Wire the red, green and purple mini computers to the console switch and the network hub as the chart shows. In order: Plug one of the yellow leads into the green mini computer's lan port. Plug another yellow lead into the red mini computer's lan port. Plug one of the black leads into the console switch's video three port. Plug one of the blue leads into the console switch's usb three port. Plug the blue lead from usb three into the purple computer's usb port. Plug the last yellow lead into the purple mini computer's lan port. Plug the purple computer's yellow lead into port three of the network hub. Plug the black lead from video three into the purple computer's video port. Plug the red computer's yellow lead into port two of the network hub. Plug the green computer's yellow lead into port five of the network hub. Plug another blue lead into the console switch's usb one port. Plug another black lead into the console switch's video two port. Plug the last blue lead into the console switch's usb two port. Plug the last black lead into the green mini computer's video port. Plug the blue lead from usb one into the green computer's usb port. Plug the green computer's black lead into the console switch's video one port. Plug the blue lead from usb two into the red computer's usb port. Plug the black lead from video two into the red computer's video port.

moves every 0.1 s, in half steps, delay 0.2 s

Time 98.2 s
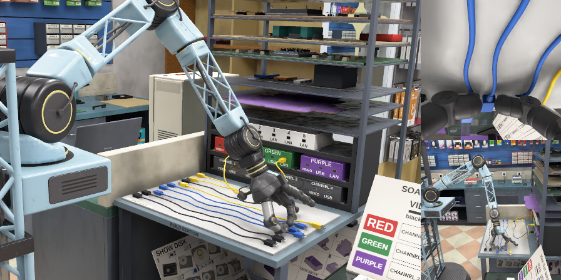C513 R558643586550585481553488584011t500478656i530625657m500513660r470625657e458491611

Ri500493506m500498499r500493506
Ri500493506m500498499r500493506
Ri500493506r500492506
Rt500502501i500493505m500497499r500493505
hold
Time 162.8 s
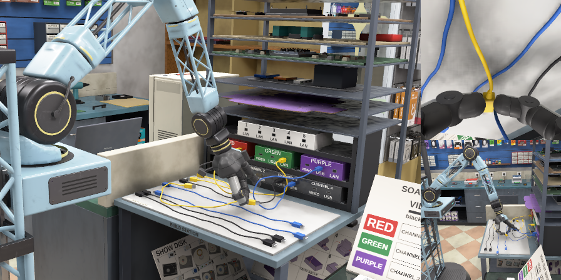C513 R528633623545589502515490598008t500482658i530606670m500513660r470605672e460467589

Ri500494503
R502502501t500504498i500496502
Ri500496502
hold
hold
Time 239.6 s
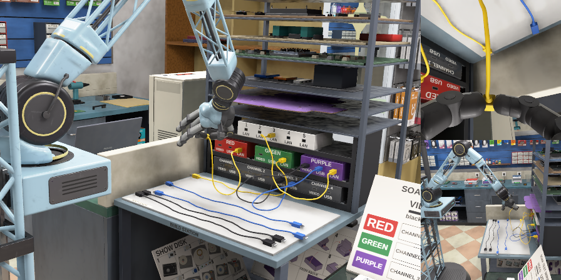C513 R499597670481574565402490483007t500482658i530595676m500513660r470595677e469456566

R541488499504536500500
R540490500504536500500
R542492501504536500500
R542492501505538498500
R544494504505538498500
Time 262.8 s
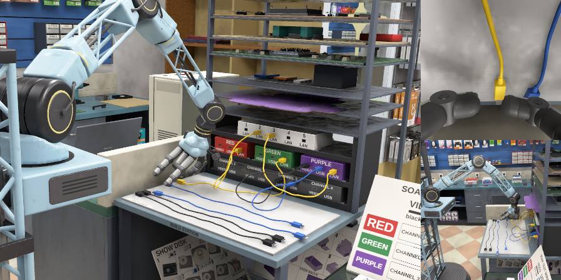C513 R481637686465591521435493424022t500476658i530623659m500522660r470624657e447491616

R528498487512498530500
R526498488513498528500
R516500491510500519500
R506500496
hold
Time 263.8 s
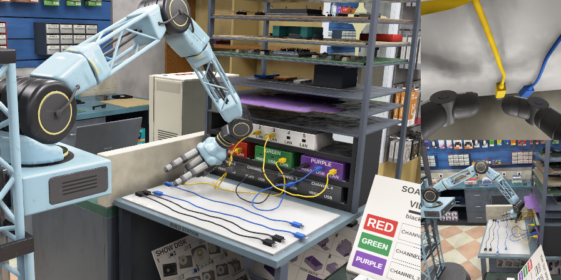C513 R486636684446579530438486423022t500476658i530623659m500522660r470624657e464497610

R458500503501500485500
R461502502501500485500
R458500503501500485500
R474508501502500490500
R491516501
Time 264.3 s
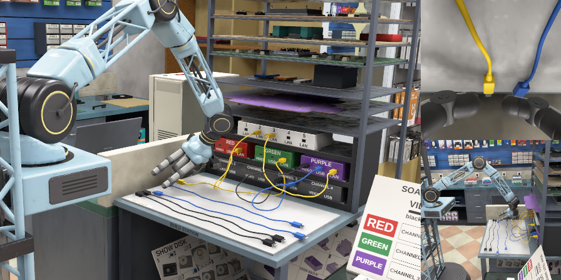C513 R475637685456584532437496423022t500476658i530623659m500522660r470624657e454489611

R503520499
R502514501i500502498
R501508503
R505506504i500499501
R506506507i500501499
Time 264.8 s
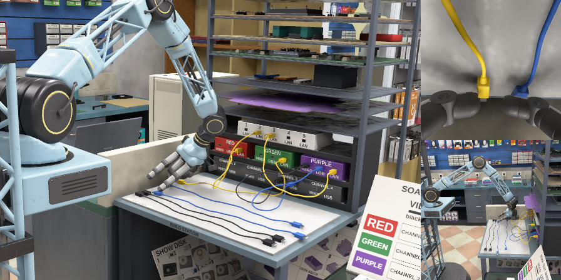C513 R474640685457585531436496423022t500476658i530624657m500522660r470624657e454490613

R506506507i500499501
R506506507
R506506507i500498501
R506506507i500499500
R507506505i500498501
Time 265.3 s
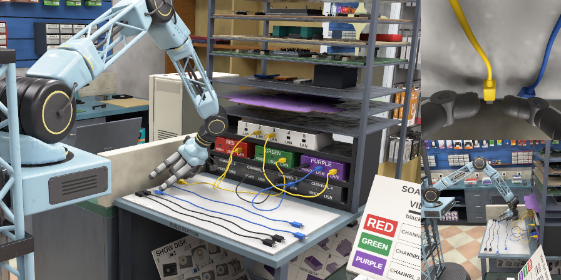C513 R475640687457585531436496423022t500476658i530626656m500522660r470624657e454492613

R503506503i500497502
Ri500497502
Ri500497501
Ri500504495
Ri500507492
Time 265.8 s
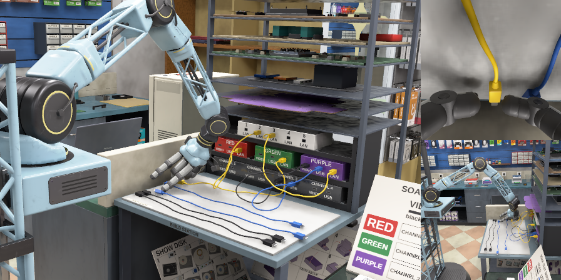C513 R476641688457585530437495423022t500476658i530619662m500522660r470624657e454493614

Ri500508491
R500498500i500508491
R500490500i500507491
R499484497500498500500i500508490
R497482497493494497500i500504496
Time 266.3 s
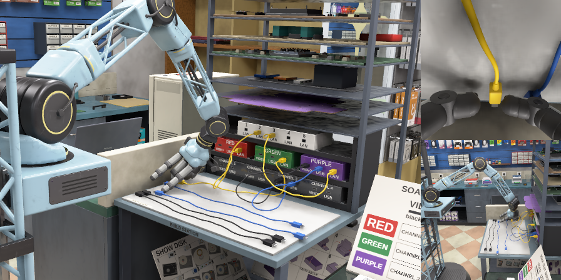C513 R476641688458585532437497423022t500476658i530622660m500522660r470624657e454492613

R496488494487490495500i500502498
R493492495484486492500
R492492493482486491500
R492490493481486493500i500503497
R492494493481486493500i500503497
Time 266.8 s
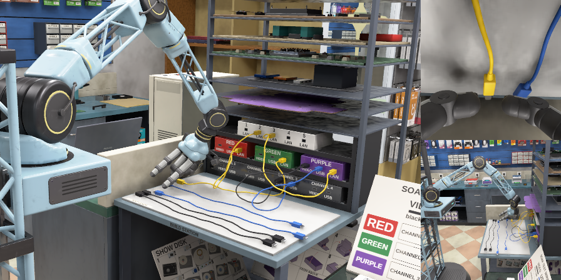C513 R475638686459589519444492418022t500476658i530621660m500522660r470624657e447492616

R498504495
R498512499494496498500i500503497
R501512498i500503497
Ri500503497
Ri500503497
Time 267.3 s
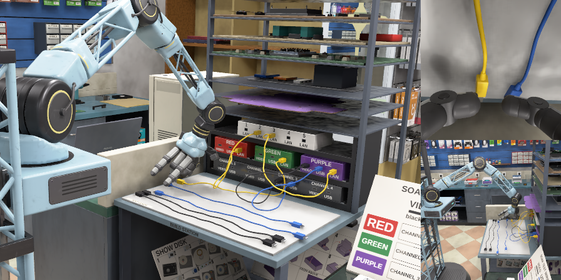C513 R474639684461592508449486415022t500476658i530619662m500522660r470624657e442495620

Ri500503497
Ri500503497
R500502500i500503497
hold
R500504500i500505496
R500504500
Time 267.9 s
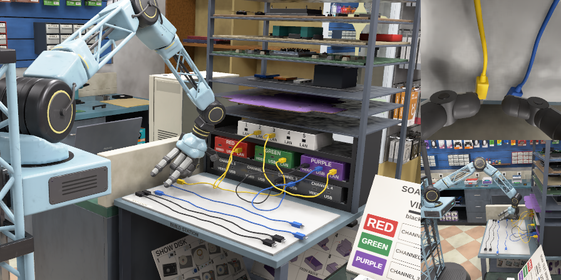C513 R474639685461592508449486415022t500476658i530616664m500522660r470624657e442495620

R500506500
R500504500i500505496
R500500500i500505496
hold
hold
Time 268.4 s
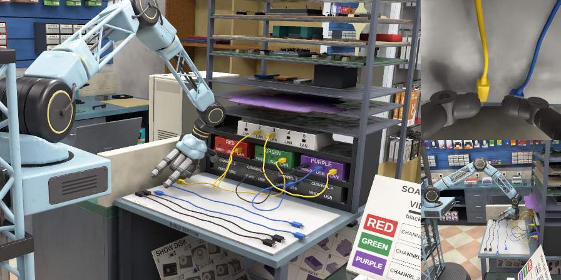C513 R474640685461592508449486415022t500477657i530622660m500522660r470624657e443495620

Ri500502498
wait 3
R498502499
R500502500502500501500
R503502503t500499501
R505502504
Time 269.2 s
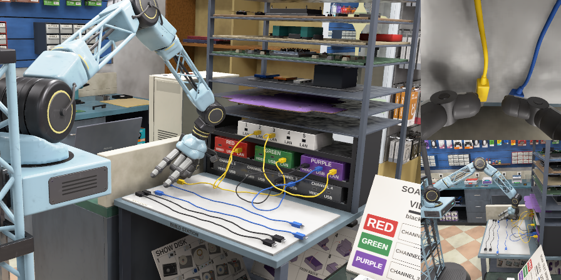C513 R474640685461592508449486415022t500477658i530623659m500522660r470624657e443495620

R504502506
R504502506t500498501
R506502507
R507504505
R505504504
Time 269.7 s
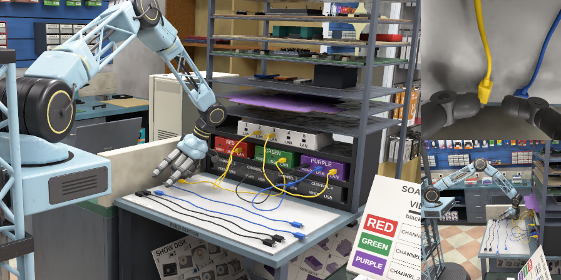C513 R475640686461592509449486415023t500476658i530623659m500522660r470624657e443497620

R505504504t500501500
R504504506
R505504504
R503504503
hold
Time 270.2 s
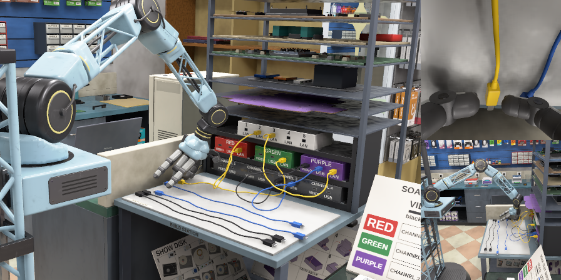C513 R476641688461592509449486415023t500476658i530623659m500522660r470624657e444499621

hold
hold
R500488500
R500478500
R495480496501498492500
R491490490499494485500
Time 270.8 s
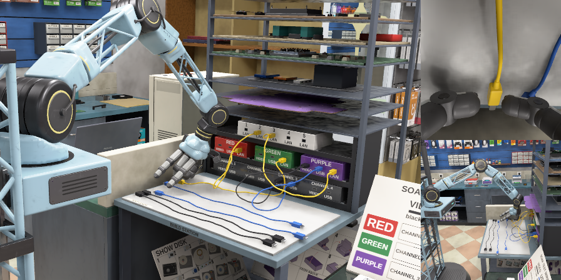C513 R476640688461592509449486415022t500476658i530623659m500522660r470624657e444499621

R487496489501492481500
R489496489502492479500
R489498489502492479500
R488498491501492481500
R491504495501496487500
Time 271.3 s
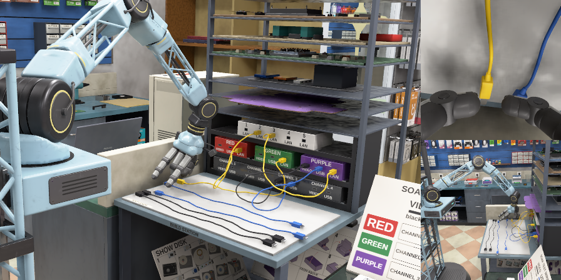C513 R474638685475597508453495412022t500476658i530623659m500522660r470624657e434491620

R497510497
hold
hold
hold
hold
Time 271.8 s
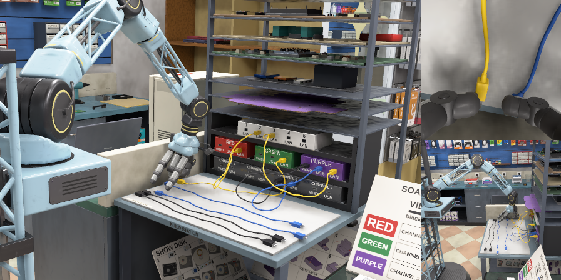C513 R473639685481598508454498411022t500476658i530623659m500522660r470624657e430490621

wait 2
R501502498
R500504500
R500506500
R500506500
hold
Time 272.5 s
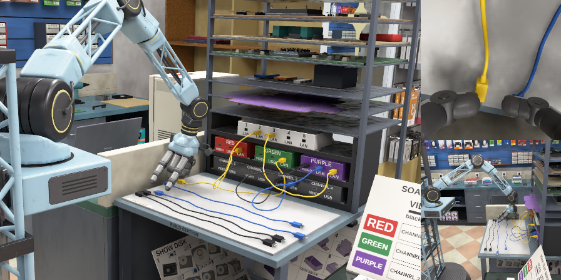C513 R473640685481598508454498411022t500476658i530623659m500522660r470624657e430490621

R501504498
R501506498
R500500500
hold
hold
Rt500499500
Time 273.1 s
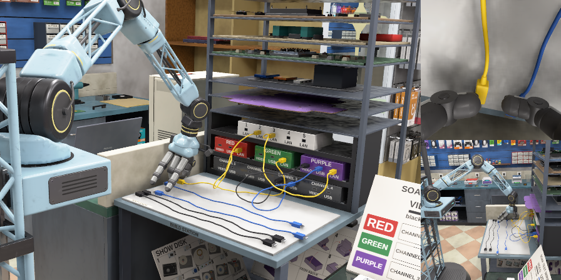C513 R473640685481598508454498411022t500476658i530623659m500522660r470624657e430490621

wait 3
R501502498
R502502501500498500500t500499501
R503500503
R502500505
R504500506
R505500504
R505500504
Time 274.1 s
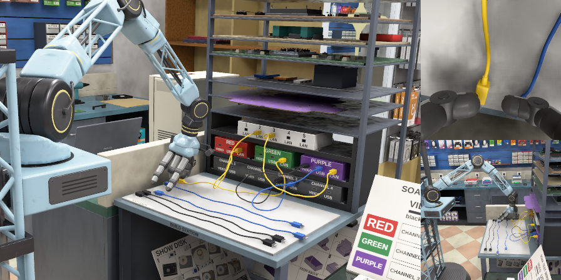C513 R474640685481598508455498411022t500476657i530623659m500522660r470624657e430491621

hold
hold
R500500500
hold
hold
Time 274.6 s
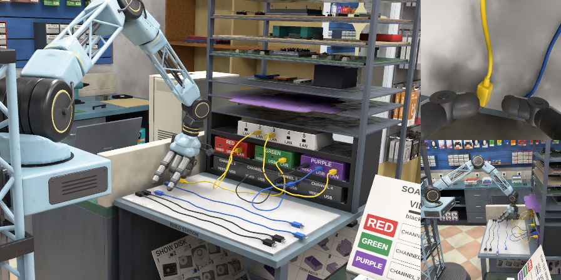C513 R474640686481598508455498411023t500476658i530623659m500522660r470624657e431492622

R500502500
R500504500
R502506501t500500501
R501506503
R501508503
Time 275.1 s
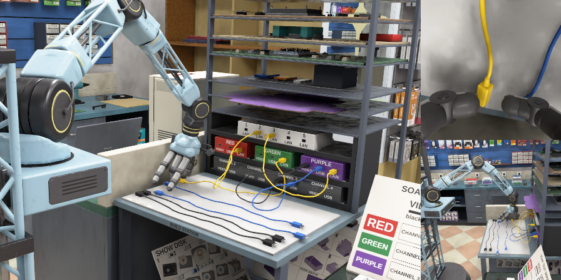C513 R475641686481598508455498411023t500476658i530623659m500522660r470624657e431492622

R500508500t500501500
Rt500501500
R499506497
Rt500502500
hold
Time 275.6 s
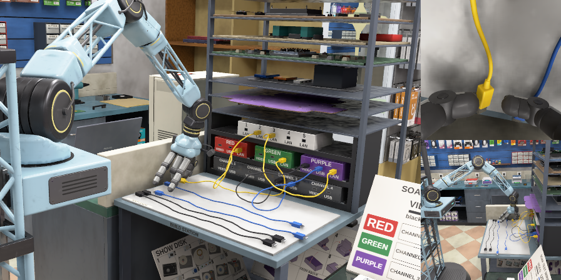C513 R475641687481598508455499411023t500475658i530623659m500522660r470624657e431493622

hold
R499506497
Rt500503500
R500508500
R500508500
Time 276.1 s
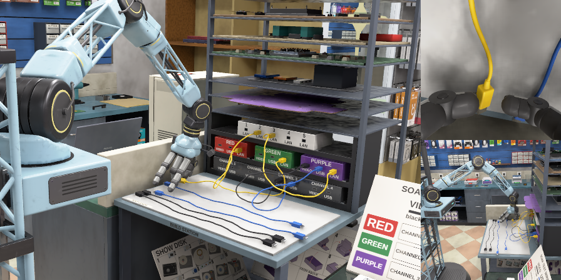C513 R475642687481598508455499411023t500475658i530623659m500522660r470624657e431493622

R500510500
hold
Rt500499500
hold
hold
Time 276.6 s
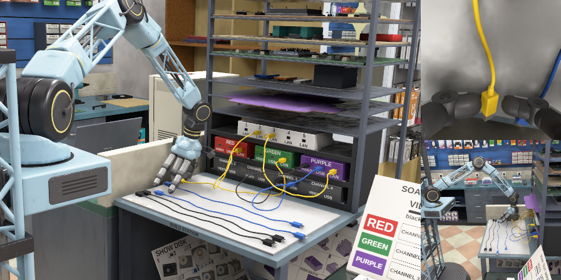C513 R475643687481598508455498411021t500478658i530623659m500522660r470624657e432494623

hold
hold
R498496493
R497492486
R497490486
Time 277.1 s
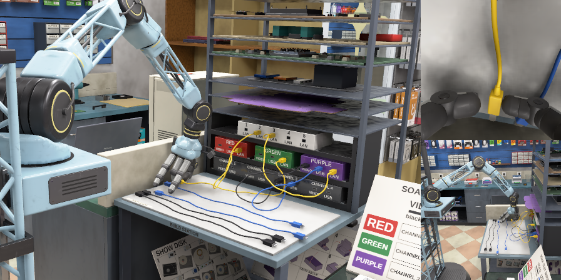C513 R475643687481598508455498411022t500477658i530623659m500522660r470624657e432494623

R498492489
R497494490
R497492492
R497492492
R497494492
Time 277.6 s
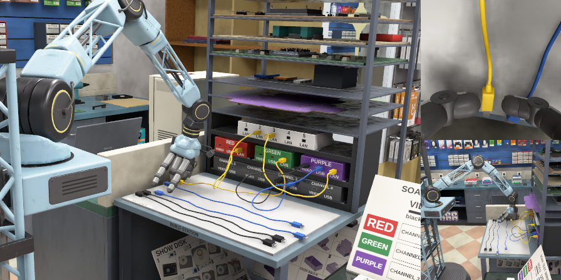C513 R474641684481598508455498411022t500477658i530623659m500522660r470624657e431491621

R495496490
R494496489
R494496489
R494496489
R494496489
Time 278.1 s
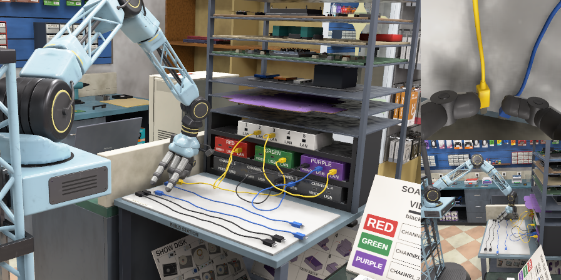C513 R473640682481598508455498411022t500477658i530623659m500522660r470624657e430488620

R495496490
R501490492
R508486495499502502500
R517488496503508510500
R522496498506512519500
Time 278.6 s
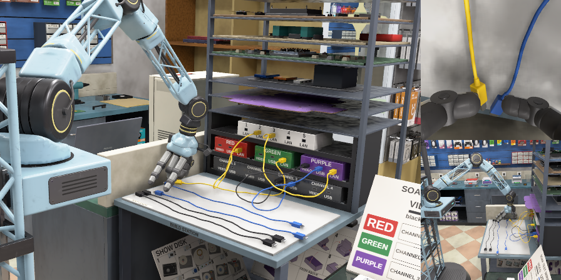C513 R472638679481598508455498411022t500477658i530623659m500522660r470624657e430486618

R527500497508516524500
R527502497508516524500
R523502496508516524500
R525500497507516526500
R527500497509516527500
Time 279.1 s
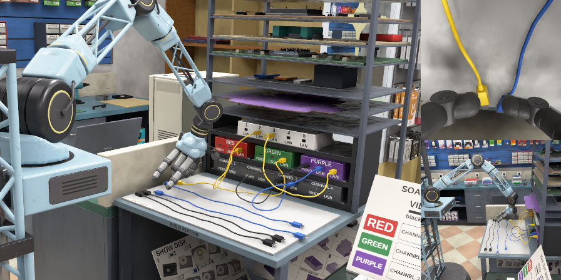C513 R477637679468593515446495416022t500477658i530623659m500522660r470624657e442487616

R525500497508516524500
R514500497505510515500
hold
hold
hold
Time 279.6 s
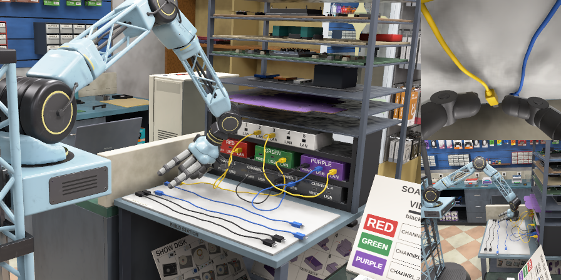C513 R483637679453584525437488423022t500477658i530623659m500522660r470624657e457492612

R486502508501492498500
R472504517500484496500
R463504524498478495500
R465504523497478492500
R466504521498480493500
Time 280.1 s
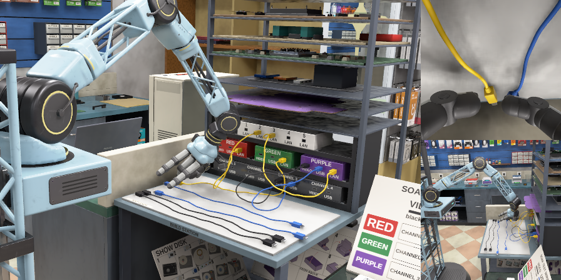C513 R479637681452585522443489419022t500477658i530623659m500522660r470624657e454493614

R467506519498482493500
R479512511500488496500
R492520503
R499520497
R501516498
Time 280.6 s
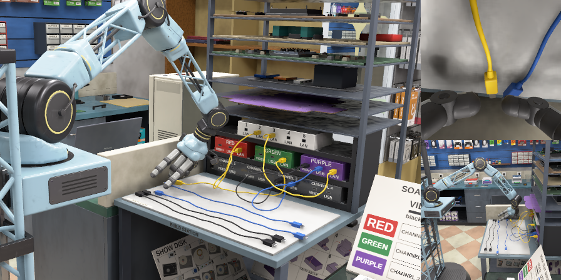C513 R472640685454588513455490411022t500477658i530623659m500522660r470624657e448496618

R498510495
R498504493
R497498490
R497496492500500500500i500503497
R497492492m500500501
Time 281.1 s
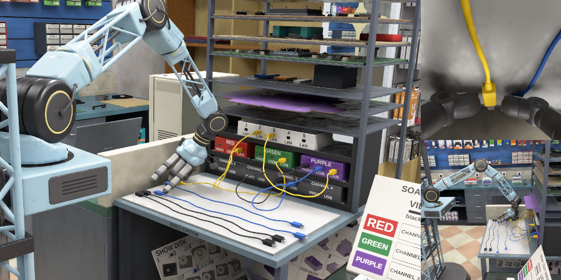C513 R471642684454588513455490411022t500477658i530623659m500521660r470624657e448497618

R497490492
R497490490
R495490490
R495492490
R496492488
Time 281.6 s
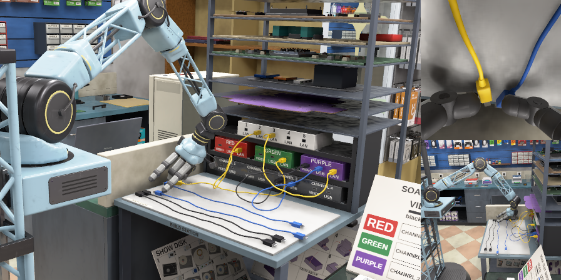C513 R470641682454588513455490411022t500477658i530623659m500522660r470624657e448494617

R497494486
R495494485
R495496485
R495498485
R495500485
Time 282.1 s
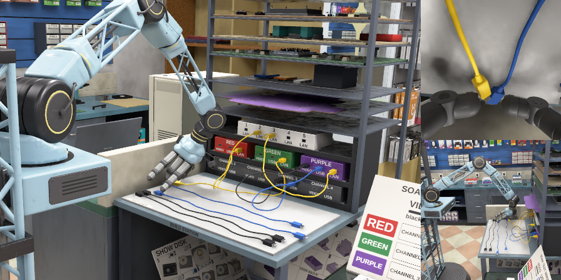C513 R469639679454588514455490411022t500477658i530623659m500522660r470624657e447491616

R496496488e505492493
R501488492e505490491
R508484495
R522488500499504502500
R533496504500508506500
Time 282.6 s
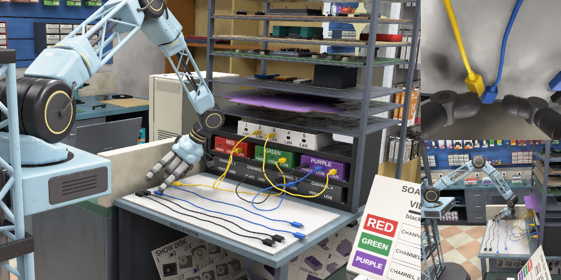C513 R469637676454588514455490411022t500477658i530623659m500522660r470624657e448488614

R539500504502510507500
R539500504502510507500
R535500505502510507500
R535502505502510507500
R523502502
